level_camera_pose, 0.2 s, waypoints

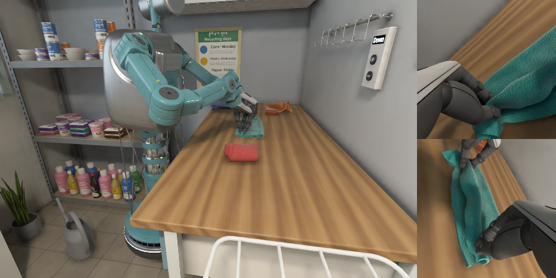R 142 298 891, -1 100 0, 87 1 49, 0, tips 14 41 125, 21 46 124, 6 50 126. L 208 297 1080, 0 100 0, -100 0 10, 1, tips 16 -34 125, 22 -50 126, 7 -50 126. Base. Camera 1163, -1 36 93, 100 2 0
R535574473499600500587501549000t500500500i500500500m500500500 L552574520500600500400500510001t500500500i500500500m500500500 B500500500

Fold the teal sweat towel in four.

R535575473t503513493i499498497m499501497 L552575520500600500400500510000t501483493i499502498m498498497
